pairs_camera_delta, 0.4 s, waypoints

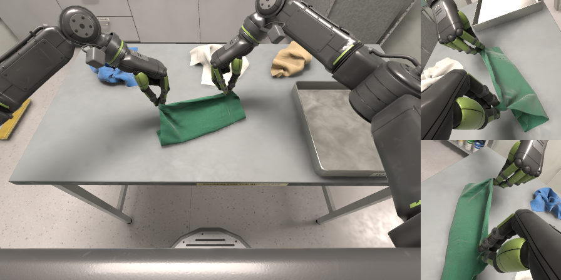R 44 -146 579, 4 69 73, -100 8 -2, 0, tips 15 39 125, 26 47 125, 7 49 126, -10 43 56, -22 42 51. L -139 -105 545, 5 69 72, -93 30 -22, 0, tips 15 -43 125, 23 -54 127, 6 -47 126, -10 -43 56, -22 -42 51. Base. Head 0 58. Camera 1325, 0 -53 -85

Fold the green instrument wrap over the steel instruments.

R: position x=+0 y=-5 z=-7 rotation rx=-0.1 ry=+0.0 rz=+0.0 thumb thumb_x=+4 thumb_y=+32 thumb_z=-15 index index_x=-7 index_y=-12 index_z=-6 middle middle_x=-2 middle_y=-15 middle_z=-10 ring ring_x=+0 ring_y=+0 ring_z=+0 little little_x=+0 little_y=+0 little_z=+0 | L: position x=-1 y=-5 z=-7 rotation rx=+0.4 ry=-0.3 rz=+0.4 thumb thumb_x=+3 thumb_y=-30 thumb_z=-14 index index_x=-4 index_y=+18 index_z=-8 middle middle_x=-1 middle_y=+14 middle_z=-9 ring ring_x=-1 ring_y=+0 ring_z=-1 little little_x=+0 little_y=+0 little_z=+0 | base forward=+0 left=+0 turn_left=+0.0
